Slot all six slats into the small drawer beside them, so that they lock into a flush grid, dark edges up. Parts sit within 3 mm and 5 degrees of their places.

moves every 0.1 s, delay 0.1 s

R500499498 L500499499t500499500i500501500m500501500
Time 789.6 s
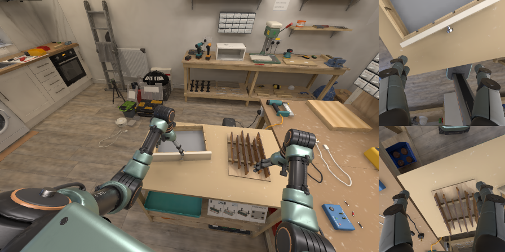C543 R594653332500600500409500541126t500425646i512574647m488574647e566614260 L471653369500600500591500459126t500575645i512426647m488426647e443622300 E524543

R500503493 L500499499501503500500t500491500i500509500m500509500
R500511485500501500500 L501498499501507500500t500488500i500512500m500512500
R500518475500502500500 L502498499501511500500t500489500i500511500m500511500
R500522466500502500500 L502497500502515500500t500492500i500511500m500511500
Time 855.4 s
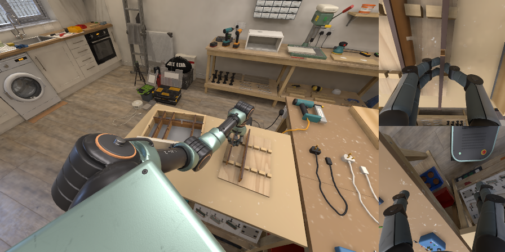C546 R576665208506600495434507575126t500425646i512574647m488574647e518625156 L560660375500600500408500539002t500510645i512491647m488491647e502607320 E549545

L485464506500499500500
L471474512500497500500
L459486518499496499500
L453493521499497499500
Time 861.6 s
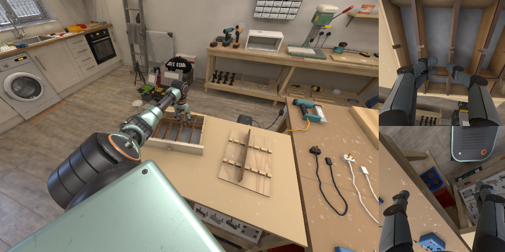C546 R576665209506600495434507575126t500425646i512574647m488574647e519625156 L491652407504600499402504522017t500517646i512484647m488484647e449601339 E549545

L546498475501504501500
L545499475501503501500
L544498475500503500500
L546498475500504500500
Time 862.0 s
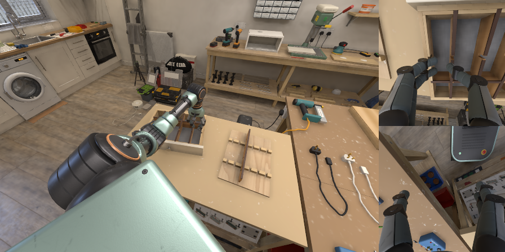C546 R576665209506600495434507575126t500425646i512574647m488574647e518625156 L511652397503600500404503527017t500517646i512484647m488484647e462608335 E549545

L546499476500504501500
L546499475500503501500
L544499476500503501500
L545499475500504501500
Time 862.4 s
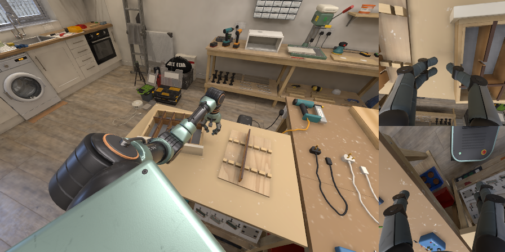C546 R576665209506600495434507575126t500425646i512574647m488574647e518625156 L531651387502600500405502532017t500517646i512484647m488484647e479612329 E549545

L545499475500504500500
L545499475500503500500
L544499476501503500500
L539500479
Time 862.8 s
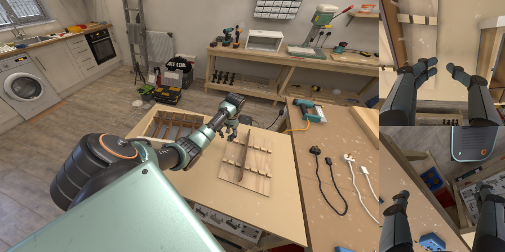C546 R576665209506600495434507575126t500425646i512574647m488574647e518625156 L551651376501600499407501537017t500517646i512484647m488484647e496611322 E549545

L533502482500501500500
L523505487
L514507492
L506504496
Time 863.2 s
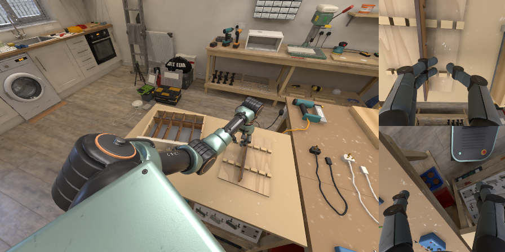C546 R576665209506600496434507575126t500425646i512574647m488574647e517625156 L565653369500600500408500539017t500517646i512484647m488484647e507607317 E549545

hold
hold
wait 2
L498500500
hold
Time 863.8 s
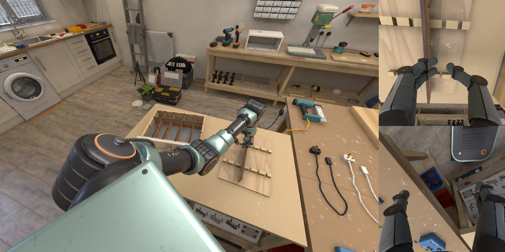C546 R576665209506600496434507575126t500425646i512574647m488574647e518625156 L567654368500600500408500539017t500517646i512484647m488484647e508607316 E549545

hold
hold
L509501495
L518503491
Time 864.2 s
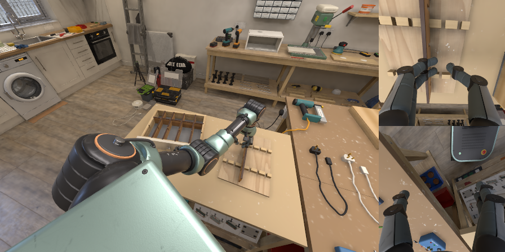C546 R576665209506600496434507575126t500425646i512574647m488574647e518625156 L568654368500600500408500539017t500517646i512484647m488484647e508607316 E549545

L521505490
L518508492501500500500
L511513495
L502516498t500496500i500505500m500505500
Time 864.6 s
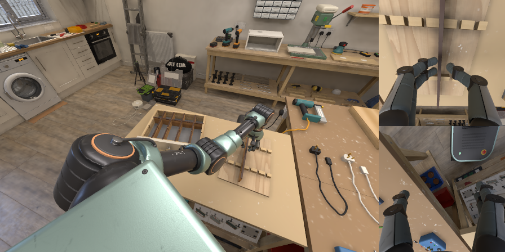C546 R576665209506600496434507575126t500425646i512574647m488574647e517625156 L576658364500600500408500539017t500517646i512484647m488484647e513602315 E549545

L499515499t500495500i500506500m500506500
L498513499t500495500m500506500
L499507499t500495500i500506500m500506500
L499502500t500495500i500506500m500506500
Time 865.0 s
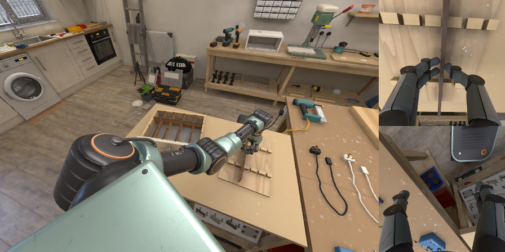C546 R576665209506600496434507575126t500425646i512574647m488574647e518625156 L576665364500600500408500539007t500513646i512489647m488489647e514602314 E549545

Lt500499499i500502499m500502499
Lt500491495i500507496m500507496
Lt500482491i500513493m500513493
Lt500477488i500517492m500517492
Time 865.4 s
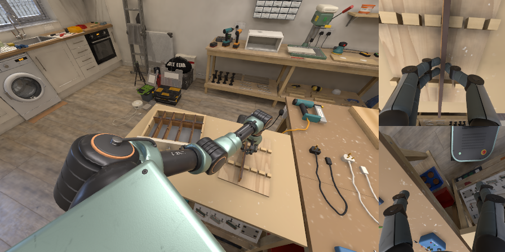C546 R576665209506600496434507575126t500425646i512574647m488574647e518625156 L576665364500600500408500539004t500512645i512491647m488491647e514602315 E549545

L499496499i500516492
L499486499t500479489m500517492
L499475499
L499463499
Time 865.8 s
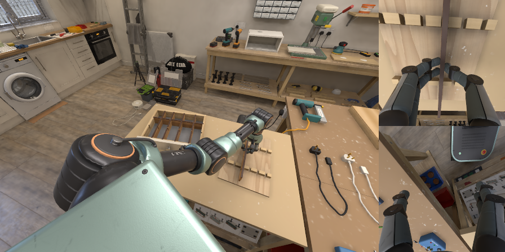C546 R576665208506600496434507575126t500425646i512574647m488574647e517625156 L576661364500600500408500539002t500510645i512491646m488491647e513602314 E549545

L496458501500499500500
L484464508500494500500
L471475516500488500500
L460486521500481500500
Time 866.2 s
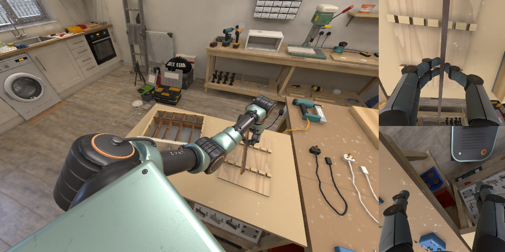C545 R576665209506600496434507575126t500425646i512574647m488574647e517625156 L572646367501600501405500533002t500510645i512491646m488491647e512602316 E549545

L454493525500476500500
L452498525500474500500
L450499525501472500500
L450499523501471500500
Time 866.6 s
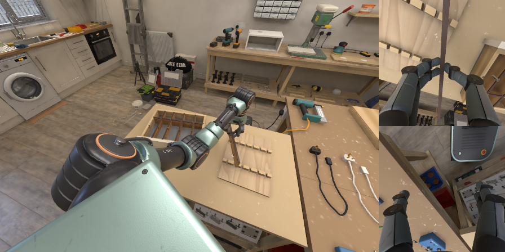C546 R576665208506600496434507575126t500425646i512574647m488574647e518625156 L552644377501600501400501497002t500510645i512491646m488491647e500608322 E549545

L451499522501472500500
L450499521501472500500
L450499520500471499500
L449499520500471499500
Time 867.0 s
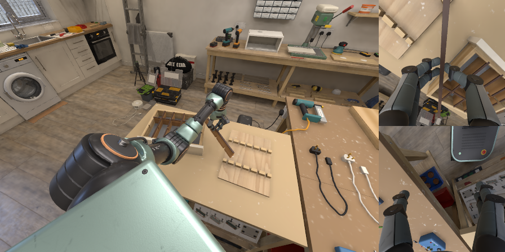C546 R576665209506600496434507575126t500425646i512574647m488574647e518625156 L531644387500600503410501456002t500510645i512491646m488491647e482611329 E549545

L448498519501471499500
L448498517501471499500
L449499515500472499500
L449499514500472499500
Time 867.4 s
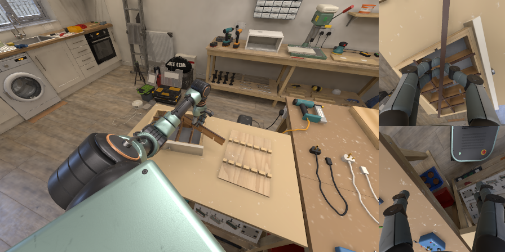C546 R576665208506600496434507575126t500425646i512574647m488574647e518625156 L509644395501600504438503421002t500510645i512491646m488491647e461608335 E549545

L449498513501472499500
L449498512501476499500
L453500510500481499500
L460502509500488500500
